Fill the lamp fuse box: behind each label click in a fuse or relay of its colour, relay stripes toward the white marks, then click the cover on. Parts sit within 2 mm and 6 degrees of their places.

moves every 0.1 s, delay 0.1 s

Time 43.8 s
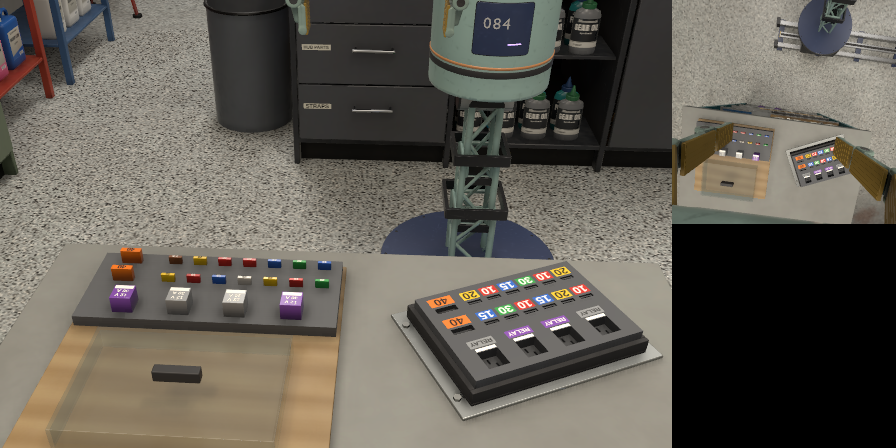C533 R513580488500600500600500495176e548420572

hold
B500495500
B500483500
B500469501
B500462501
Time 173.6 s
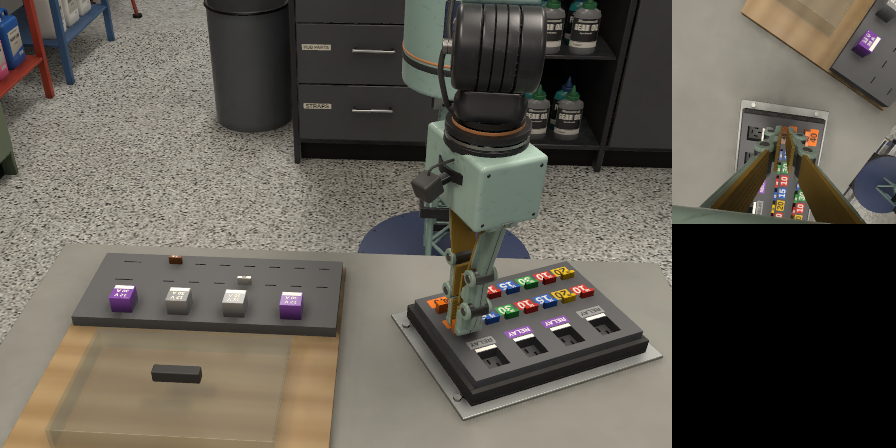C533 R540648426500600500463500593007e553492518

R501515500
R500514500
R500507500
R501501500
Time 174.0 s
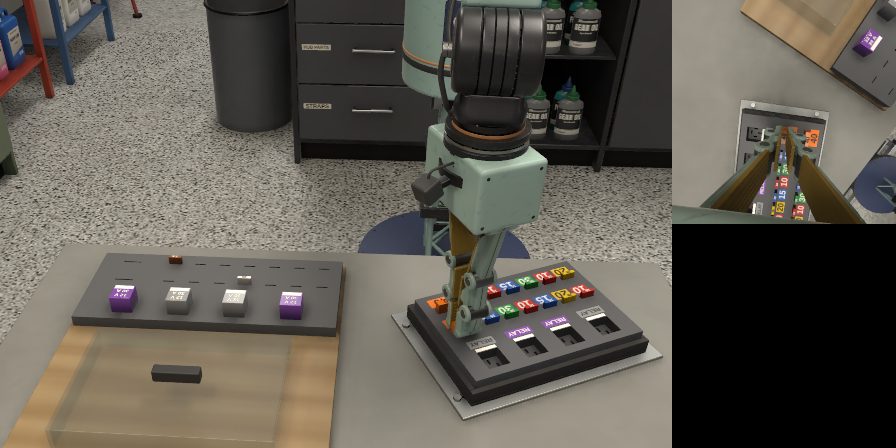C533 R540648426500600500463500593007e553492518

R501499500
hold
hold
R501499500500500500512
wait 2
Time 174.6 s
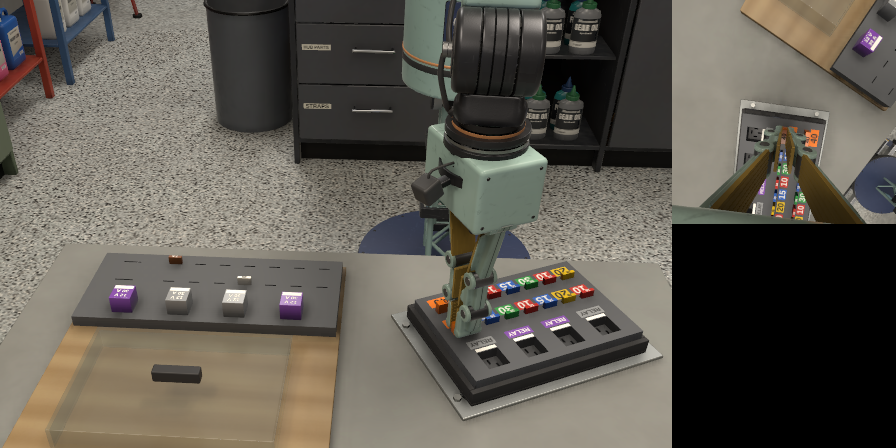C533 R540648426500600500463500593007e553491518

R500499500
hold
hold
R500496500
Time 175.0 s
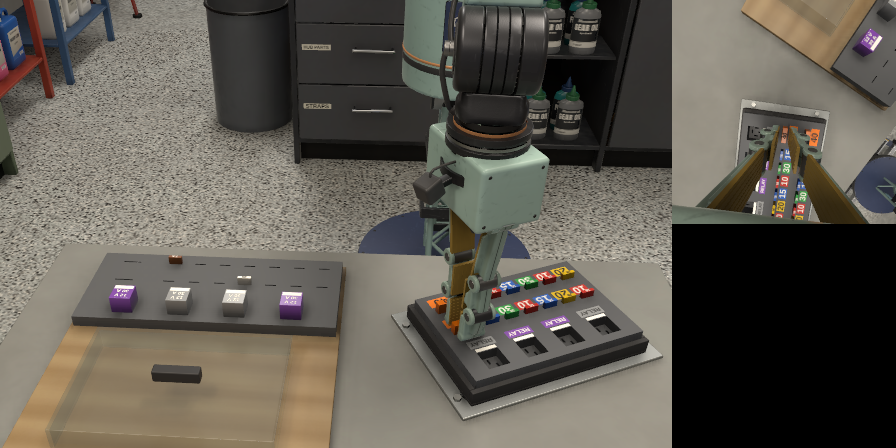C533 R540648426500600500463500593020e553491518

R500489500
R491481502500501500500
R476477504500502500500
R461479507500504499520
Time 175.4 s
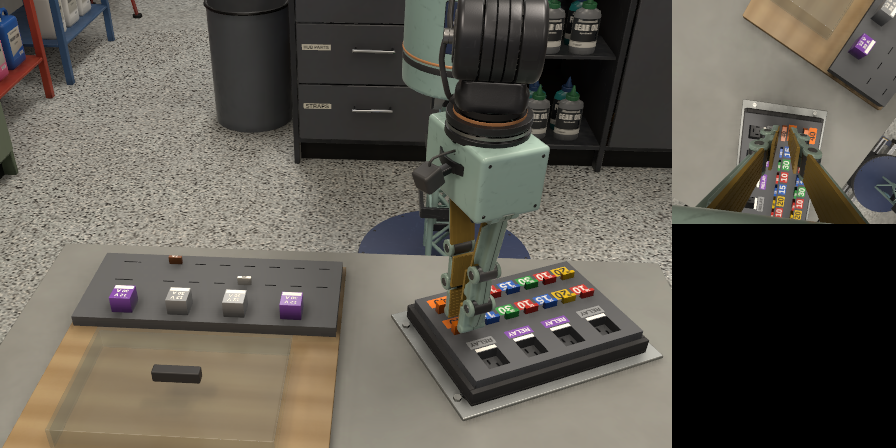C533 R538642426499600500464500593020e550486520

R452484509501506499500
R447489510501509500500
R446493510500511500500
R445495510500511500500
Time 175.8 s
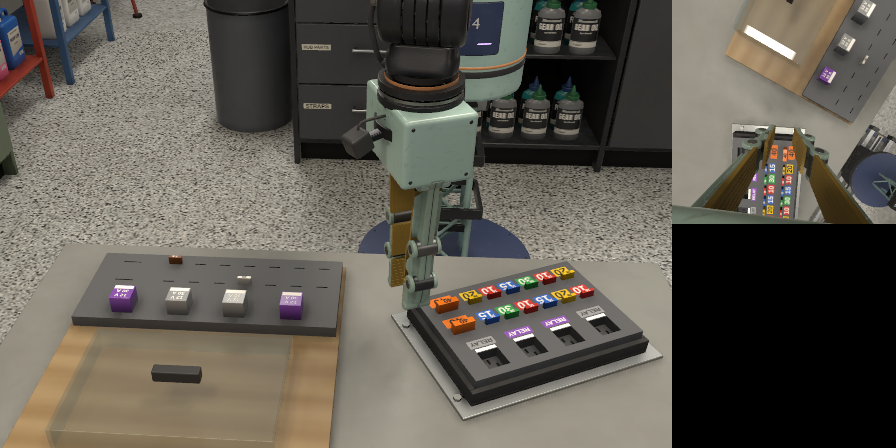C533 R519636429500600500472500596040e540483523

R444497510500511501500
R445500510501512501500
R445501510501512501500
R446504509500511501500
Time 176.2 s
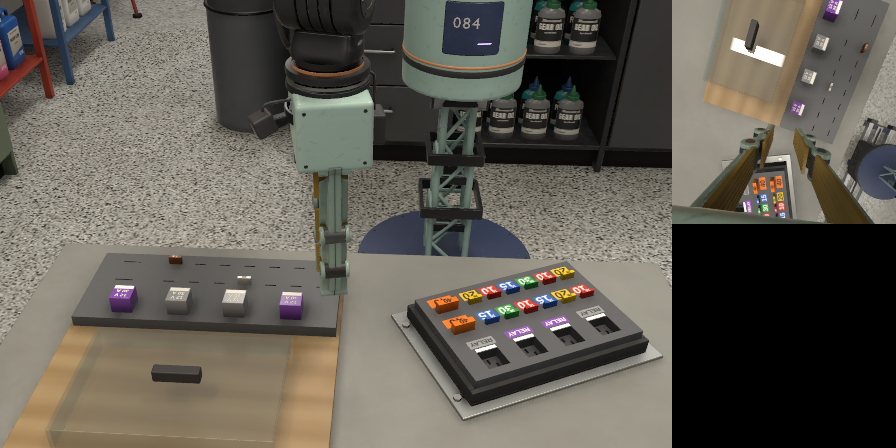C533 R495635434501600500489500599040e526485527

R448507510500509501500
R453511509499507501500
R463515506499505501500
R477515505500503502500
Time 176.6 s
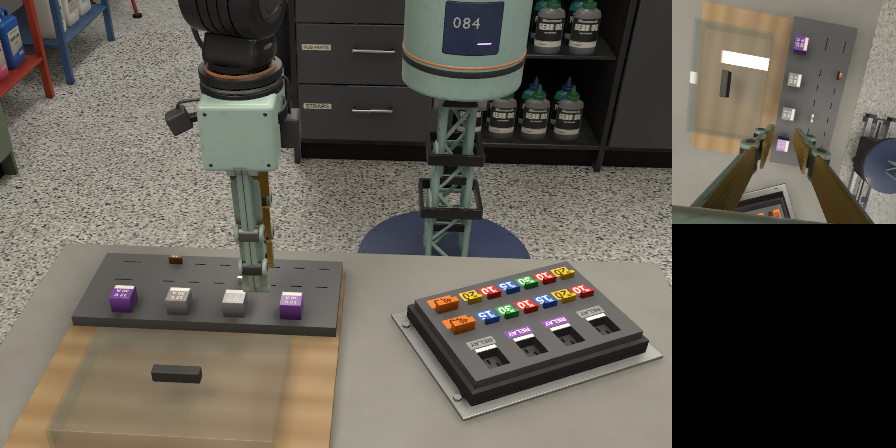C533 R473638437501600500503500600040e512491529

R490514502500501502500
R498509500
hold
hold
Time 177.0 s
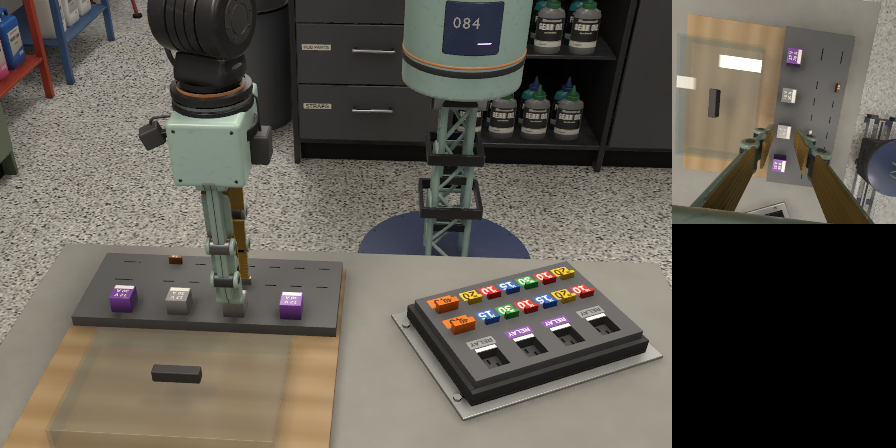C533 R466643438501600500506500600040e508496529

hold
hold
R500507500
R500512500
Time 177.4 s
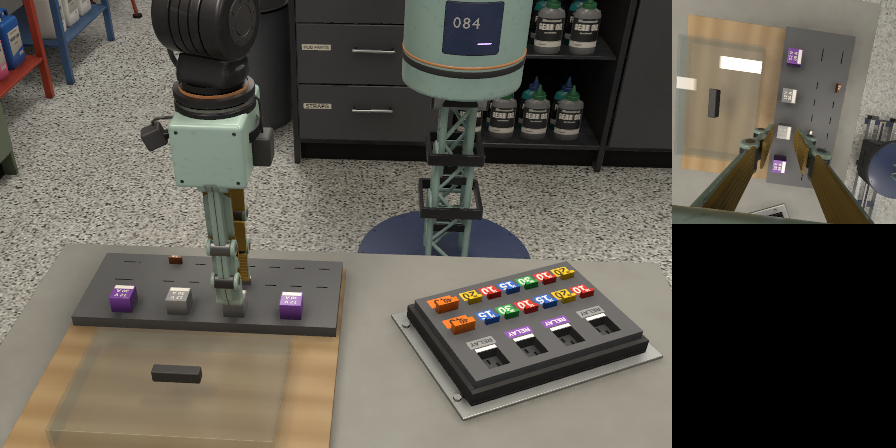C533 R467643438500600500506500600040e508496529

R500512500
R500507500
R500502500
hold
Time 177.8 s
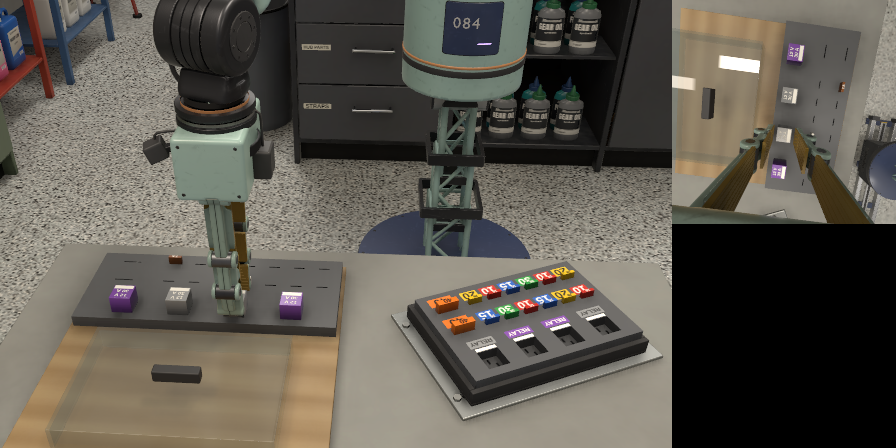C533 R466648438500600500506500600040e508499529

hold
R500500500500500500460
hold
hold
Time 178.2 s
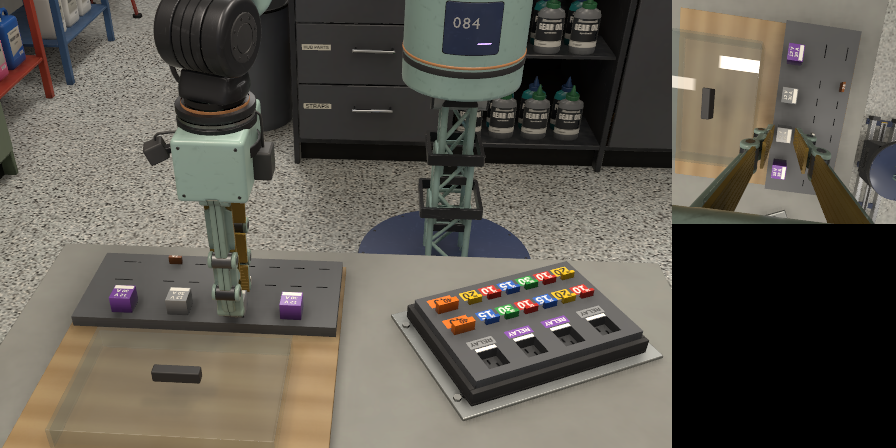C533 R466648438500600500506500600038e508499528

hold
hold
hold
hold
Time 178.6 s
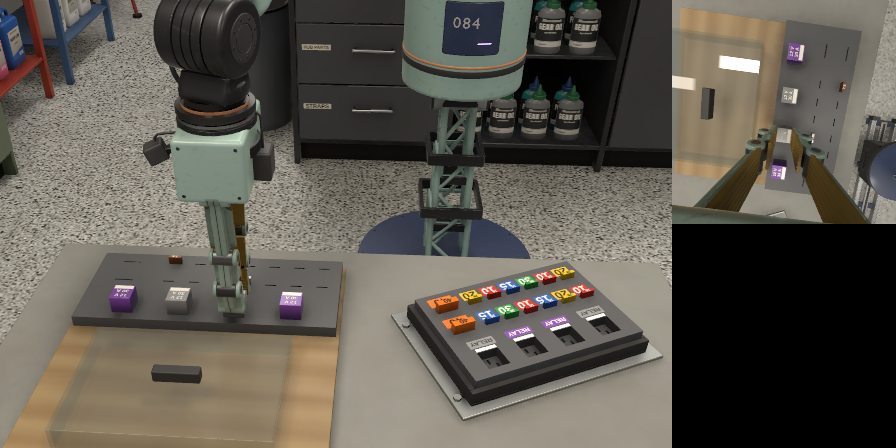C533 R466648438500600500506500600026e508499528

hold
R500487500
R503476500
R516471498
R531478497501499500500
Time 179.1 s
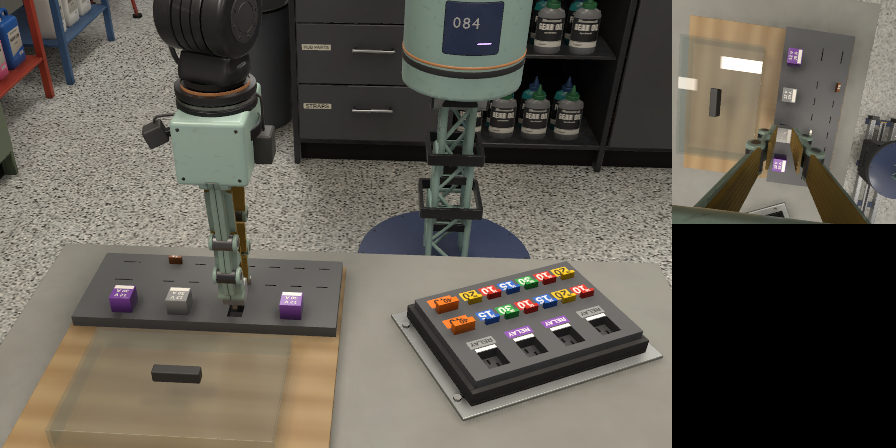C533 R468641438500600499506501600026e509495530

R544484496502497500500
R550487495501496500500
R553492494501496499500
R554494495501495499500
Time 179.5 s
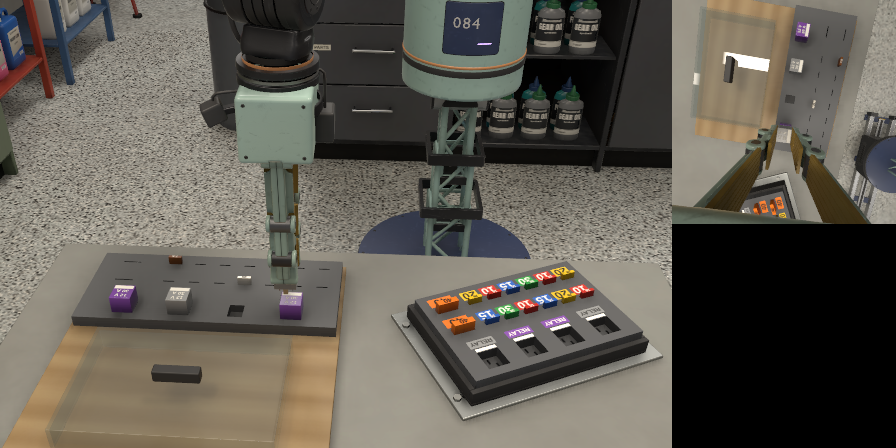C533 R490634436499600500501500600026e523483528

R553494495500494499500
R553495495500493499500
R553496495501493499500
R553498495501493499500
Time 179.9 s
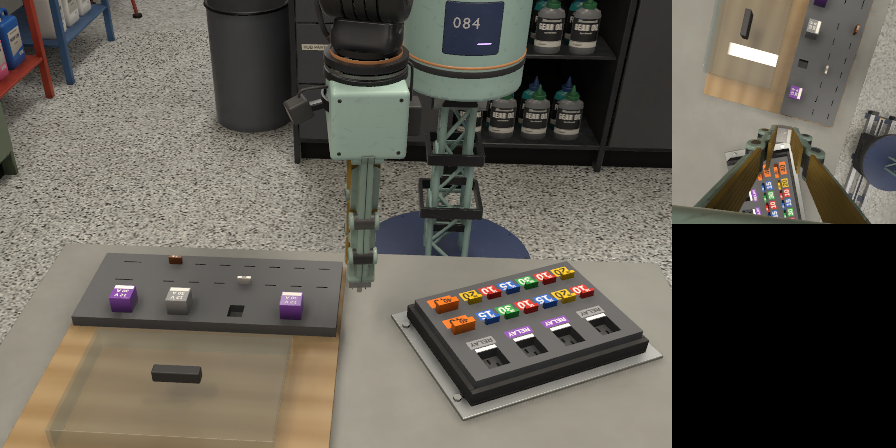C533 R510632435499600499492500600026e534478527

R553499494501492499500
R553499495500492499500
R554499495500492499500
R554500494500493499500
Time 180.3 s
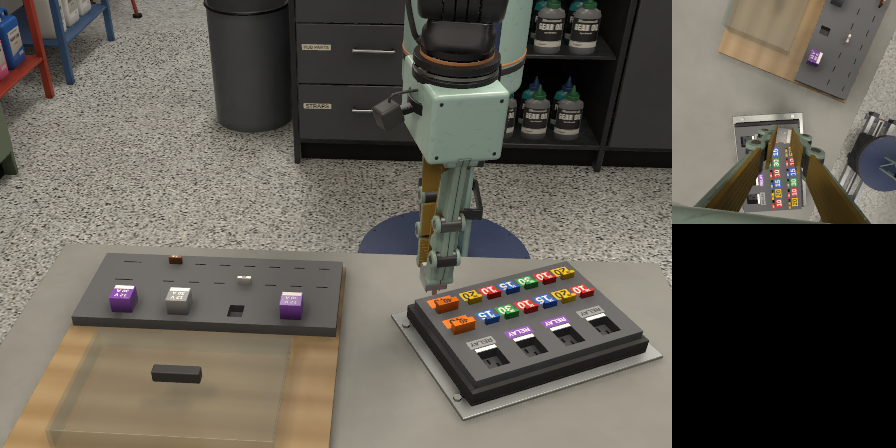C533 R533632433499600500481500598026e548476525

R553501494500493499500
R553502495500493499500
R553503496500494498500
R553505495500494498500
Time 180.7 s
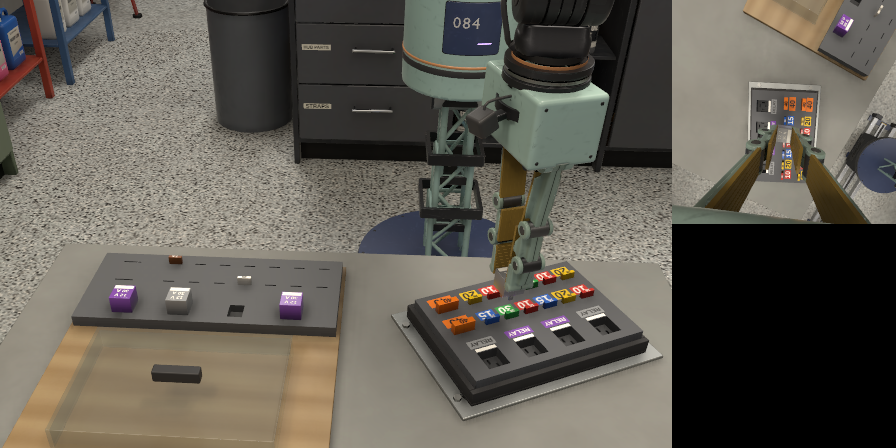C533 R560633430499600500469500595026e565475523

R552507495500495499500
R549508495500496499500
R541511496
R530514497500498499500
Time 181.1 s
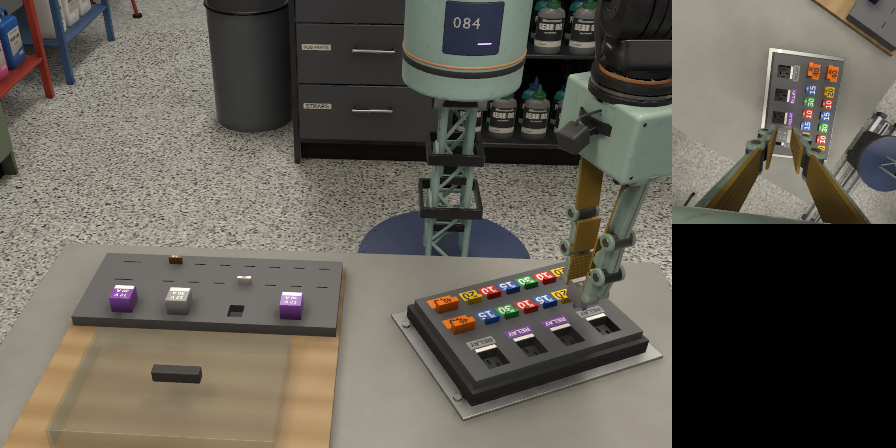C533 R579635429499600501464499593026e576478522

R517513498
R507510499499500499500
R501505500
hold
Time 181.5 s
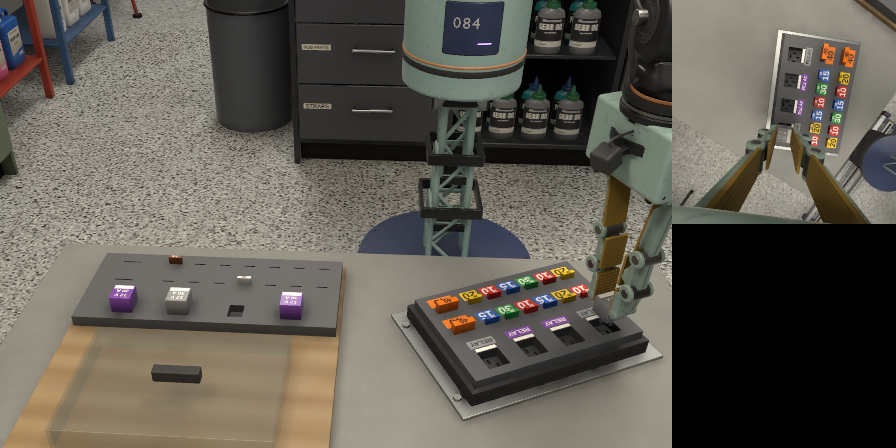C533 R585641428499600500463500593026e581482520

hold
hold
R500504500
R500508500
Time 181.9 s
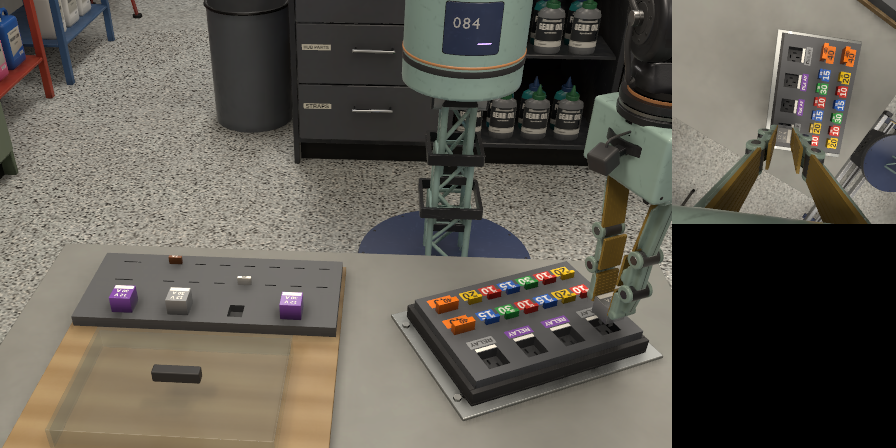C533 R585641428500600500463500593026e581482520

R500510500
R500508500
R500506499
R500506499
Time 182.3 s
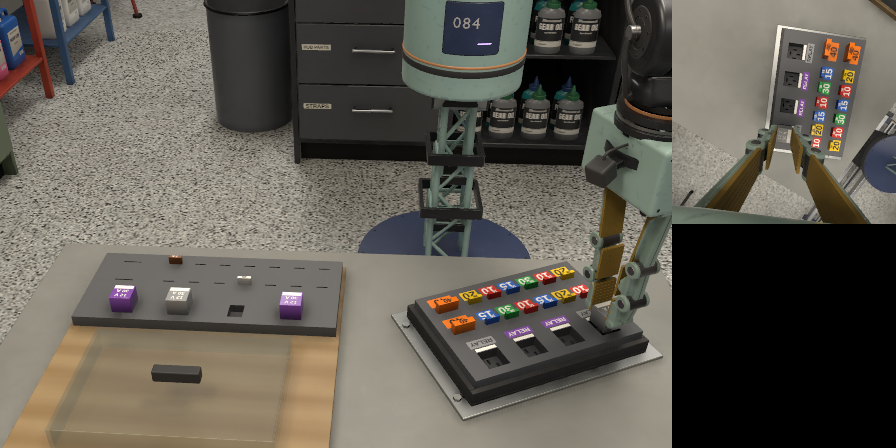C533 R585644428500600500463500593026e581485519

R500504500
hold
hold
R500504500
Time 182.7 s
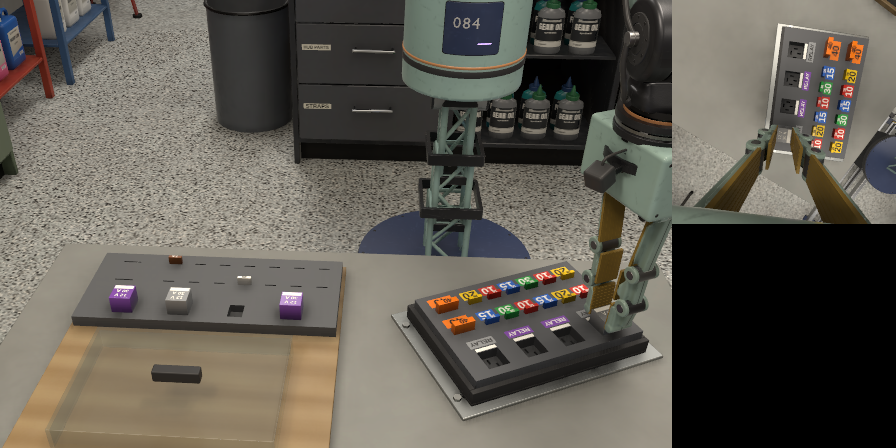C533 R585646428500600500463500593026e581486519

R500508500
R500511500
R500514500
R500516500
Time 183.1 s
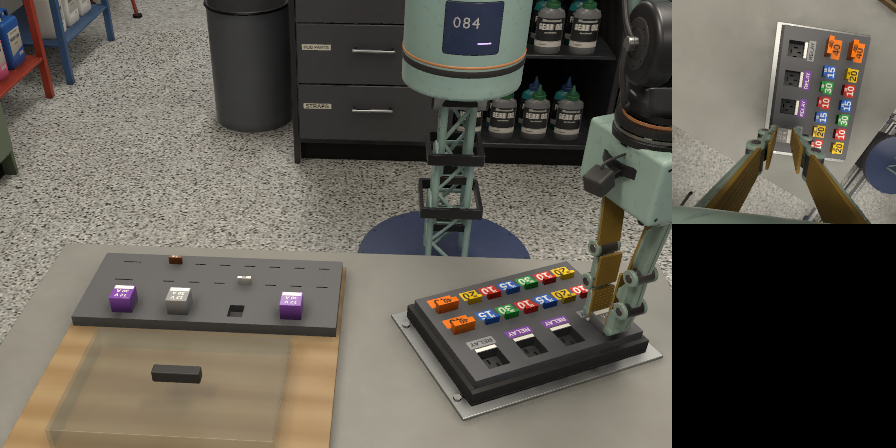C533 R585647428500600500463499593026e581487518

R500519500
R500518500
hold
R500508500
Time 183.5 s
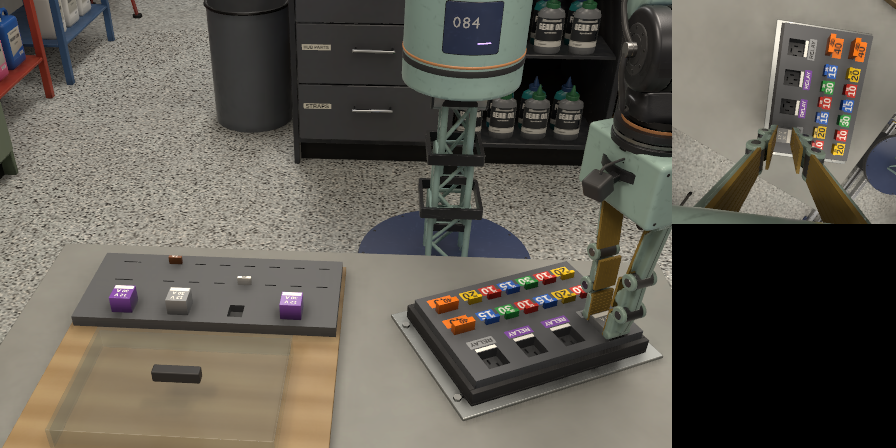C533 R585648428500600500463499593026e581488518

R500501500
R500499500
hold
hold
R500499500500500500513
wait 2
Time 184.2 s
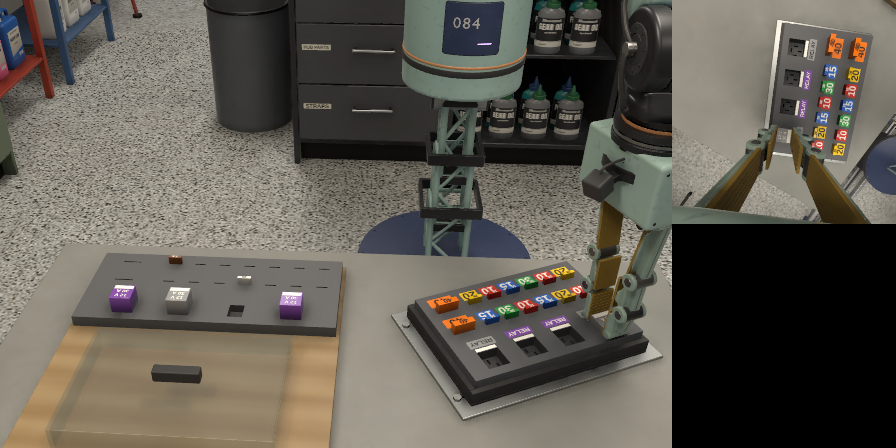C533 R585648428500600500463499593026e581488518

hold
R500500500
hold
R500496500
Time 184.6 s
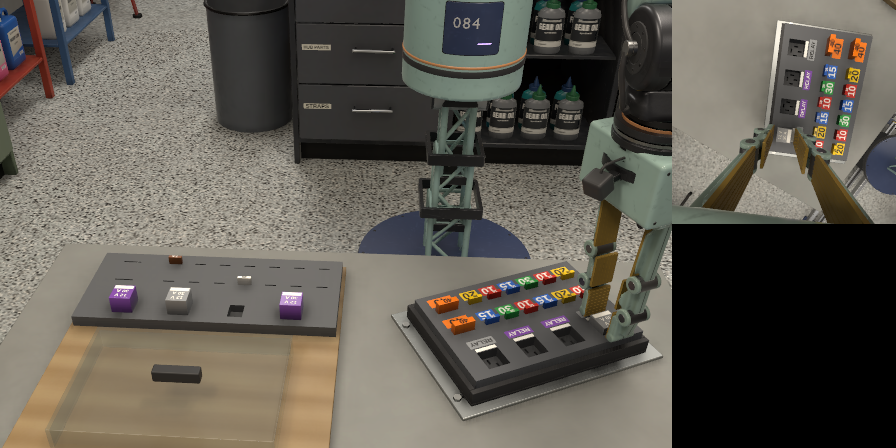C533 R585648428500600500463500593040e581488518

R500489500
R491482501
R475479503500501500500
R459480504500503499500
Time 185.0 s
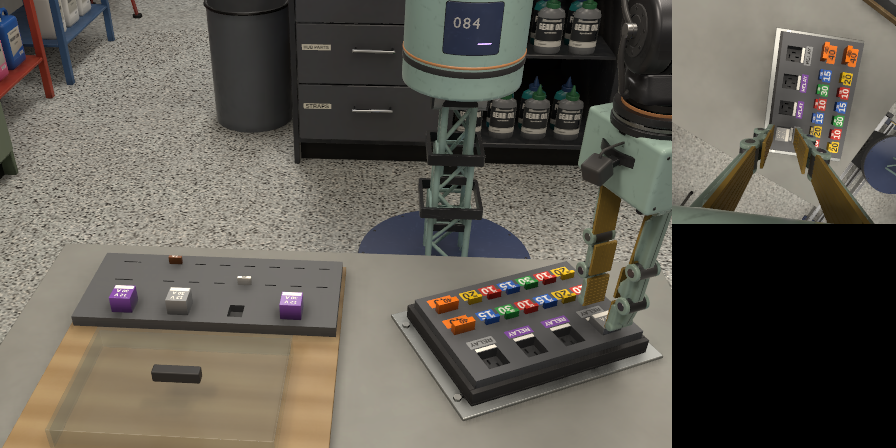C533 R582643428499600500463500593040e580484519

R450485505500504499500
R446491505500506500500
R445493506501507500500
R444494506501508500500
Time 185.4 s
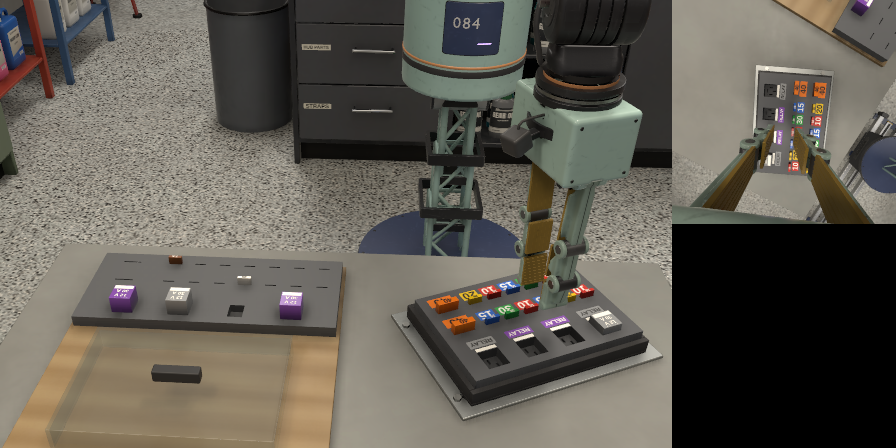C533 R561637430500600499470501595040e567478522

R444496506501508501500
R444498506500509501500
R444499506500510501500
R444499506500509501500
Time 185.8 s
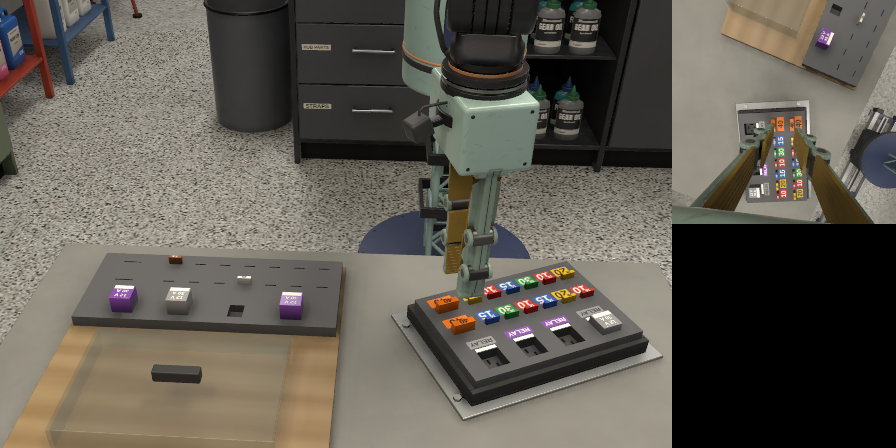C533 R533635433501600500485500599040e548477524

R444501505500509501500
R444501506500509501500
R444503506500508501500
R446505505500507501500
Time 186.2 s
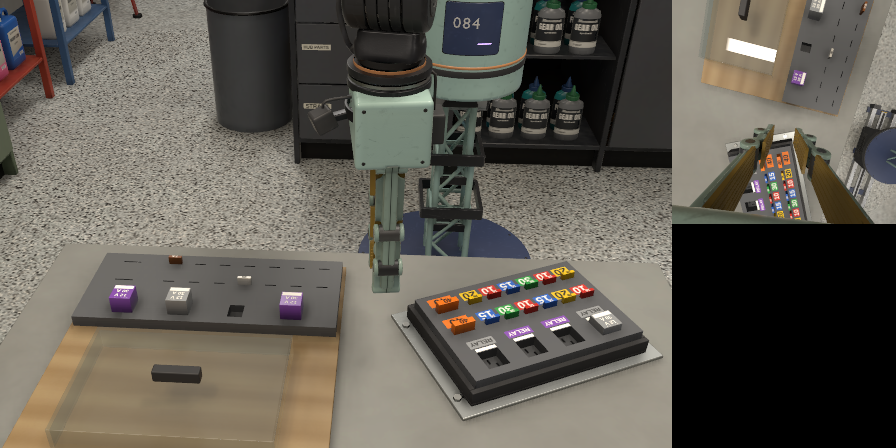C533 R512635435501600500496500600040e537479526

R447507505500506501500
R452511505500505502500
R462513504500503502500
R476513502
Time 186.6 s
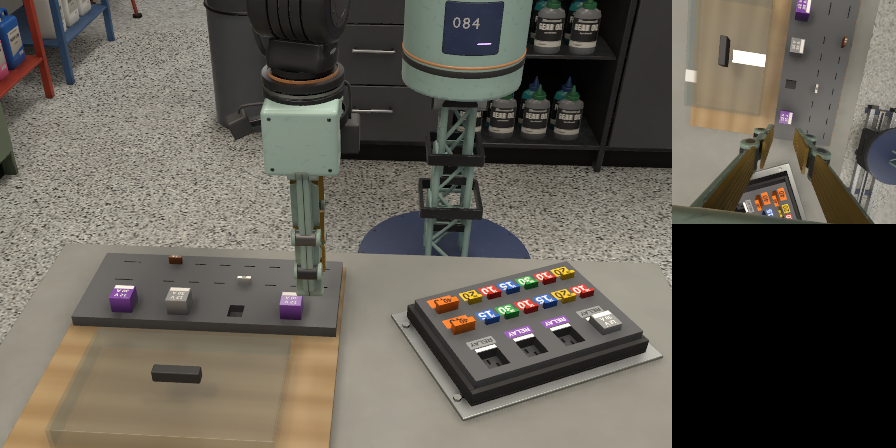C533 R488639437501600500505499600040e521487527

R488513501500501501500
R496509500
hold
hold
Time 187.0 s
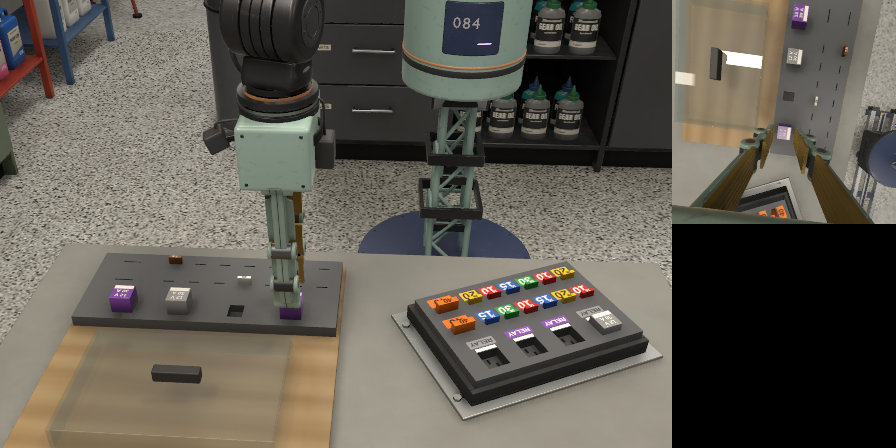C533 R485643437501600501506499600040e519491527

hold
hold
R500506500
R500512500
